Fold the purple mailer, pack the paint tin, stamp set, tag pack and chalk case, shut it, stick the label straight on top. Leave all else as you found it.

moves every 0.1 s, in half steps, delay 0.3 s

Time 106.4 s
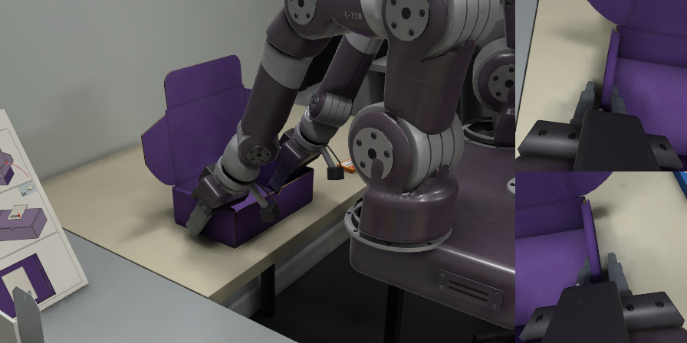C524 R511633534462583540564493577023e565525500 L474633488454583530564508576030e522527441

L496514500e509520489
L498506499
R502524505 L498496499
R502526504 L500488500
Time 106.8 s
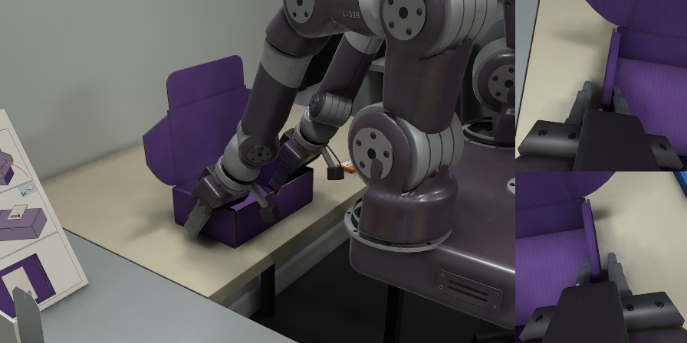C524 R511633534462583540564493577023e565525500 L474633488453583530564509577031e522527442

L499488502
hold
hold
hold
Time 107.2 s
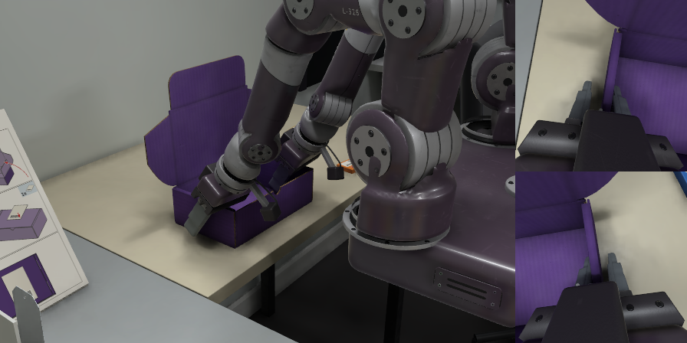C524 R511633534462583540564493577023e565524500 L474632487453583530564509577031e523525441

hold
hold
L497500505
L496502507
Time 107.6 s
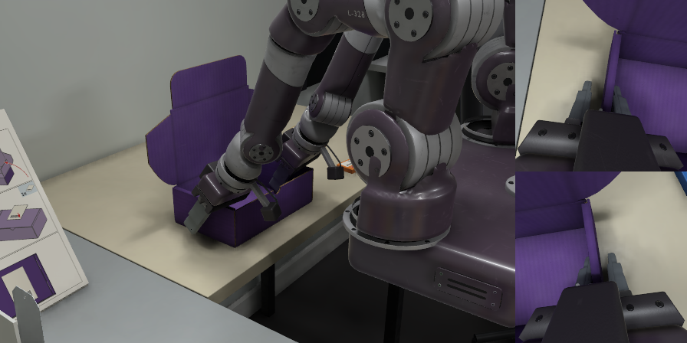C524 R511633534462584539564493577023e565524500 L474631487452582531564509576031e524526440

L496502507
hold
hold
hold
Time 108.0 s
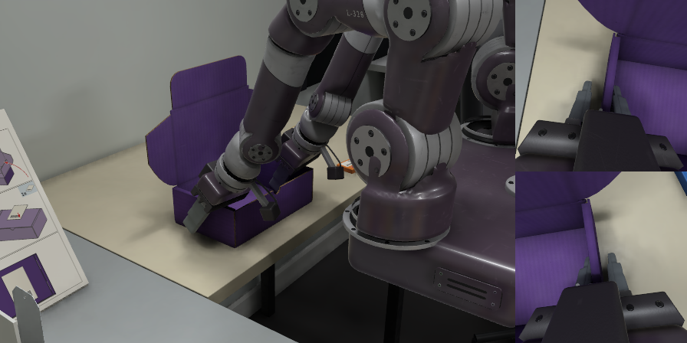C524 R511633534462584539564493577023e565524500 L473631488451582531564509576031e523526440

R502526504507500504508
hold
hold
R502526505509500505500
R502518504 L501500503
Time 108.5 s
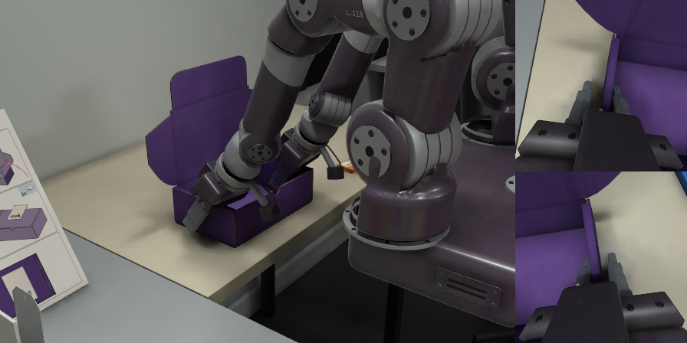C524 R511633534462584539564493577031e565524500 L473631488451582531564509576031e523526440

R501504503 L502498505
R497490501507500504505 L501490507499500497505
R494472499503500502500 L503484506497500494500
R493464496498500499500 L504482505495500493500
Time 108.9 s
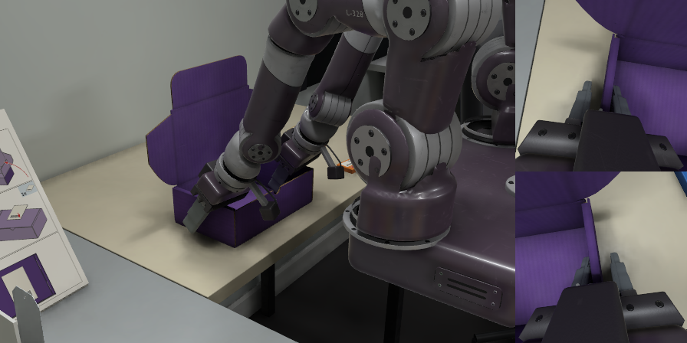C524 R511633534462584539564493577031e565524500 L473631488451582531564509576031e523526440

R498472495494502494500 L504484500494500490500
R502484497491502492500 L504486498493500489500
R502488497489502491500 L505488496492498486500
R505488496488502489500 L505488496490498485500
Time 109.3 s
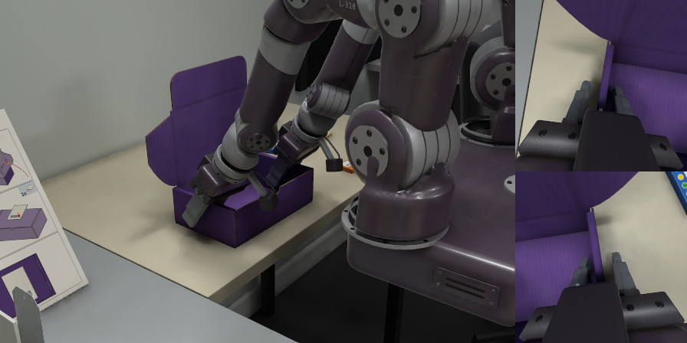C524 R511628534463584539564492577036e565519500 L473628490454584530564508576036e522521442

R506486494486500488500 L505488496489498482500
R505488496486500488500 L505490496490500485500
R504492498488502489500 L505492498491500488500
R504492498492502491500 L503490499493498489500
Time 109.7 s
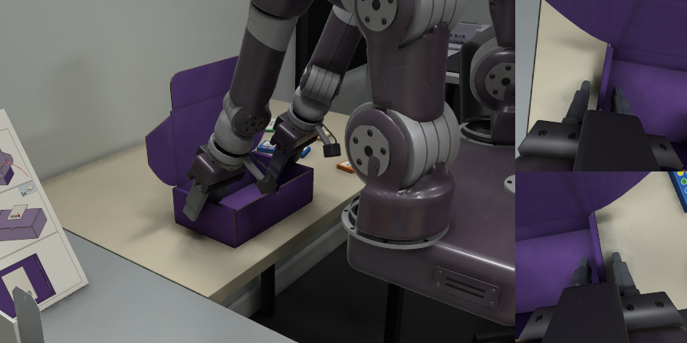C524 R511625533470590533564494576036e560512503 L474625489463590524564506576036e517513448

R504494498492500491500 L502492497493498489500
R505494498493500489500 L505498496495500493500
R505496498491502488500 L504500498498500496500
R505494496487502486500 L503498499498500499500
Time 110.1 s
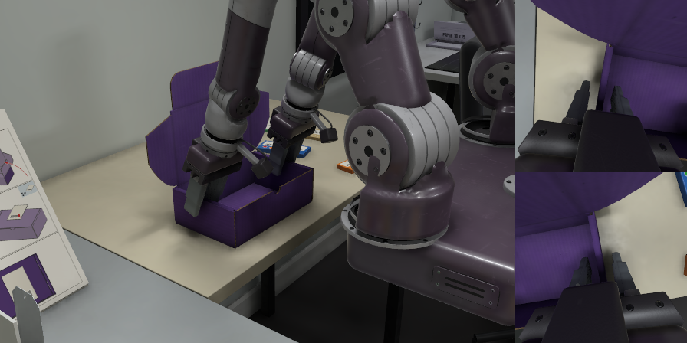C524 R512623533478594525564495576036e553506507 L475623489472594518564505576036e510506455

R504494493487500490500
R501498494
R502498497498500499500 L500498500
hold
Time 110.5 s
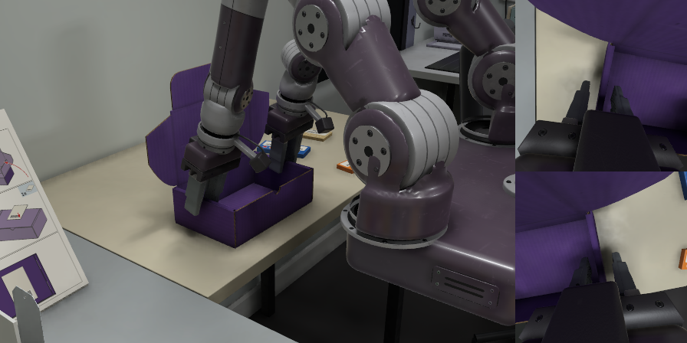C524 R513621533487598518565495576036e551504509 L475623488476596515564505576036e508505456

R501500498
R500498500 L501496498
R500488500e502492501 L500488500e498490499
R501472498e502476501 L503472499e498476499
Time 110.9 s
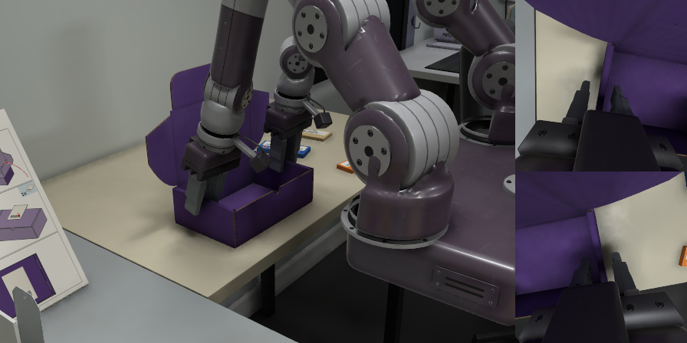C524 R513621532489598514564496576036e551504509 L475623488476596515564505576036e508505456

R503458499e500462500 L503458499e500462500
R503446499e503454499 L500446500e502454497
R501446498e504454500 L500446500e503452495
R501454498e500458500 L501454498e501458498
